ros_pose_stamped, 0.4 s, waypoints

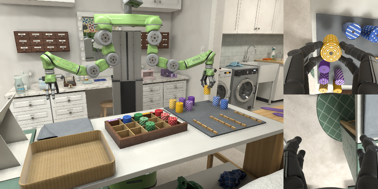R 178 -557 177, 0 0 -100, 100 1 0, 126, tips 18 -74 147, 18 74 147, -18 74 147, -18 -74 147. L 159 654 164, 0 1 -100, 96 26 0, 35, tips 19 26 145, 18 -25 146, -18 -25 146, -18 26 146. Base. Camera 1569 -197 535, -94 19 -27, 20 98 -1
right_pose: {position: {x: 0.1777, y: -0.5572, z: 0.1766}, orientation: {x: -0.702, y: -0.712, z: 0.000, w: 0.001}}
right_gripper: {position: 0.1261}
right_thumb: {thumb_x: 0.0184, thumb_y: -0.0739, thumb_z: 0.1467}
right_index: {index_x: 0.0184, index_y: 0.0737, index_z: 0.1467}
right_middle: {middle_x: -0.0184, middle_y: 0.0737, middle_z: 0.1467}
right_ring: {ring_x: -0.0184, ring_y: -0.0737, ring_z: 0.1467}
left_pose: {position: {x: 0.1594, y: 0.6544, z: 0.1639}, orientation: {x: -0.606, y: -0.795, z: -0.005, w: 0.004}}
left_gripper: {position: 0.0347}
left_thumb: {thumb_x: 0.0188, thumb_y: 0.0259, thumb_z: 0.1455}
left_index: {index_x: 0.0184, index_y: -0.0248, index_z: 0.1456}
left_middle: {middle_x: -0.0184, middle_y: -0.0246, middle_z: 0.1459}
left_ring: {ring_x: -0.0184, ring_y: 0.0261, ring_z: 0.1457}
base: {forward: 0.0000, left: 0.0000, turn_left: 0.000}

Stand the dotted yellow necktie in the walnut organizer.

right_pose: {position: {x: 0.1781, y: -0.5576, z: 0.1762}, orientation: {x: -0.702, y: -0.712, z: 0.000, w: 0.001}}
right_thumb: {thumb_x: 0.0184, thumb_y: -0.0738, thumb_z: 0.1467}
right_index: {index_x: 0.0184, index_y: 0.0736, index_z: 0.1467}
right_middle: {middle_x: -0.0184, middle_y: 0.0736, middle_z: 0.1467}
right_ring: {ring_x: -0.0184, ring_y: -0.0736, ring_z: 0.1467}
left_pose: {position: {x: 0.2573, y: 0.5394, z: 0.1678}, orientation: {x: -0.607, y: -0.795, z: -0.001, w: 0.002}}
left_gripper: {position: 0.0199}
left_thumb: {thumb_x: 0.0188, thumb_y: 0.0191, thumb_z: 0.1434}
left_index: {index_x: 0.0184, index_y: -0.0139, index_z: 0.1426}
left_middle: {middle_x: -0.0184, middle_y: -0.0125, middle_z: 0.1423}
left_ring: {ring_x: -0.0184, ring_y: 0.0145, ring_z: 0.1424}
